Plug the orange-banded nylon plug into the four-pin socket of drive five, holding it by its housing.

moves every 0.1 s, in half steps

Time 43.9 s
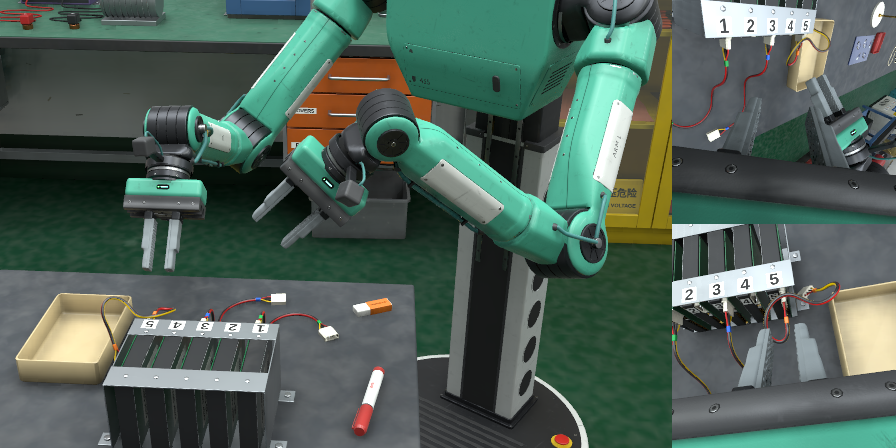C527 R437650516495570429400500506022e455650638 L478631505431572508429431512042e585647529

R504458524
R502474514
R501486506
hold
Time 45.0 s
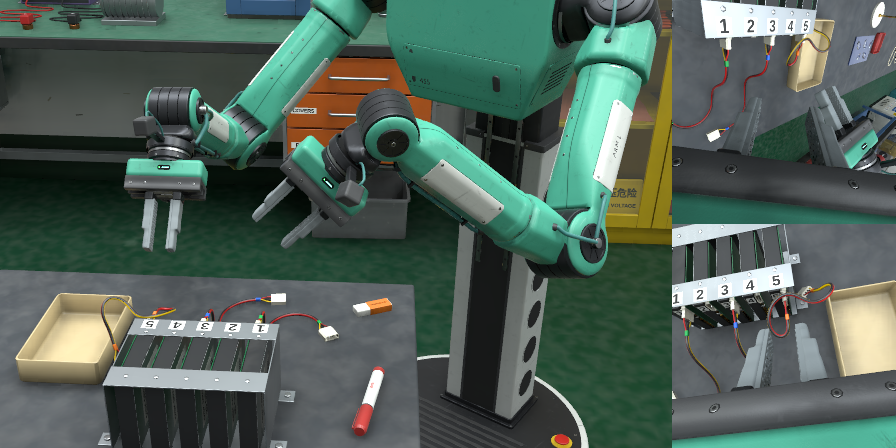C527 R437645519495570429400500506022e452649640 L478631505431572508429431512042e585647529

done
